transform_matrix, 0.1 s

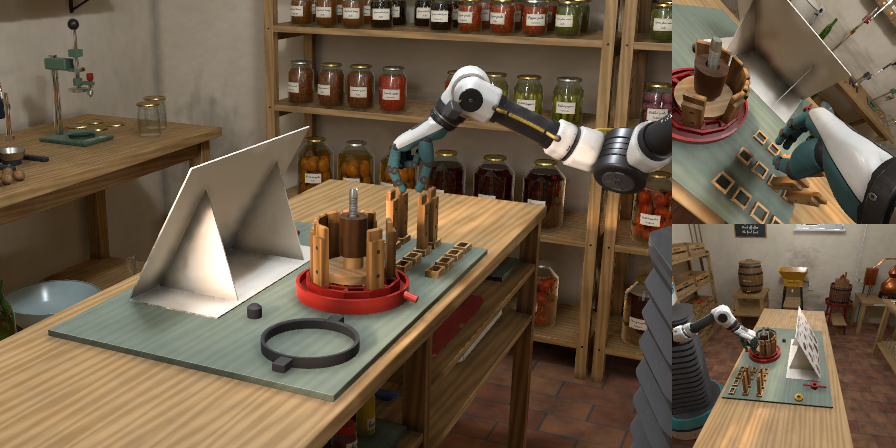R 515 -513 184, 0 0 -100, 99 -13 1, 15, tips 15 32 124, 24 62 125, 6 62 126, -10 40 65, -22 39 58. Base. Camera 473 1258 639, 10 -95 -29, -99 -11 0
matrix: 0.135 0.991 0.005 0.515 0.991 -0.135 -0.005 -0.513 -0.004 0.005 -1.000 0.184; gripper: 0.015; thumb: 0.015 0.032 0.124; index: 0.024 0.062 0.125; middle: 0.006 0.062 0.126; ring: -0.010 0.040 0.065; little: -0.022 0.039 0.058
base: 0.000 0.000 0.000

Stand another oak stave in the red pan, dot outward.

matrix: 0.254 0.967 0.004 0.502 0.967 -0.254 -0.004 -0.569 -0.003 0.005 -1.000 0.177; ring: -0.010 0.040 0.066; little: -0.022 0.039 0.060
